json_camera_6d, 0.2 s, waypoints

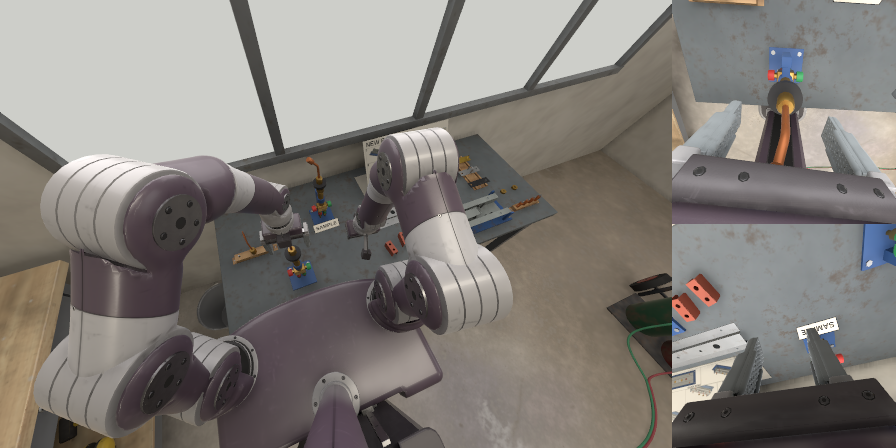R 73 32 799, -7 23 97, -98 19 -11, 51. L -136 61 669, -1 51 86, 97 -19 12, 94. Base. Camera 1725, 0 -50 -86
{"right": {"position": [0.073, 0.032, 0.799], "rotation": [0.211, 0.954, -0.214, -0.975, 0.190, -0.113], "gripper": 0.051}, "left": {"position": [-0.136, 0.061, 0.669], "rotation": [-0.230, -0.838, 0.494, 0.973, -0.194, 0.124], "gripper": 0.094}, "base": [0.000, 0.000, 0.000]}

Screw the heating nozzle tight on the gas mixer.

{"right": {"position": [0.073, 0.032, 0.799], "rotation": [0.211, 0.954, -0.215, -0.975, 0.190, -0.113], "gripper": 0.051}, "left": {"position": [-0.143, 0.056, 0.673], "rotation": [-0.880, -0.412, 0.236, 0.475, -0.754, 0.454], "gripper": 0.094}, "base": [0.000, 0.000, 0.000]}
